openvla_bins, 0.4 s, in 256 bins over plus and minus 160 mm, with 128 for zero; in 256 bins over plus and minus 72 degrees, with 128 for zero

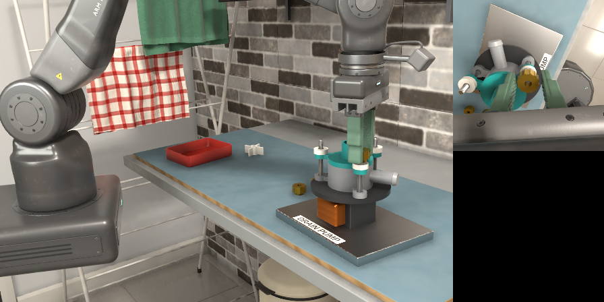R 207 1 784, 6 96 29, -57 27 -77, 33. Camera 408, -6 -95 -29

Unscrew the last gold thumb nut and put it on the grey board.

128 128 128 133 207 152 76
